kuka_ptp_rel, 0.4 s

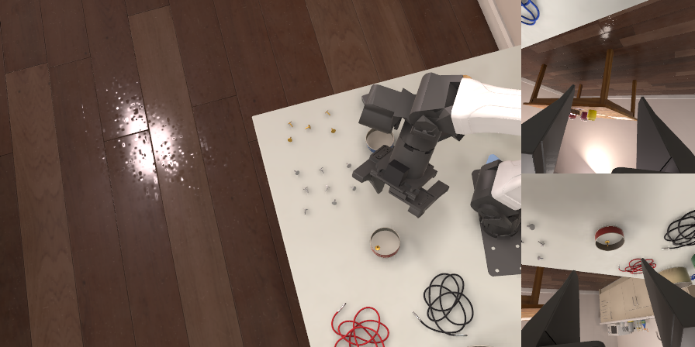R joints -23 -34 136 66 59 -70, 227 -315 891, 36 40 -84, -76 64 -2, 75. L joints -19 -26 128 47 62 -38, 317 328 931, 59 -30 -75, 46 89 1, 75. Camera 300 287 2205, 11 -45 -88, -99 4 -14

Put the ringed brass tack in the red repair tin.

END
